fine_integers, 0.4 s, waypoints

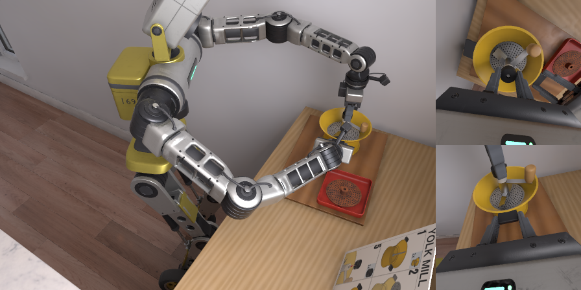R 562 8 102, 26 81 -53, 95 -30 0, 40. L 594 107 150, 0 0 -100, -10 -100 0, 31. Base. Camera 369 -867 955, -16 69 -71, 98 17 -6
56209,785,10202,-18846,-13793,-10483,3965,59403,10729,14984,-31371,1541,-18,3059,0,0,0

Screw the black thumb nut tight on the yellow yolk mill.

56212,777,10207,-18850,-13798,-10494,2933,59396,10742,15003,-30986,-5136,-18,4159,2,1,1
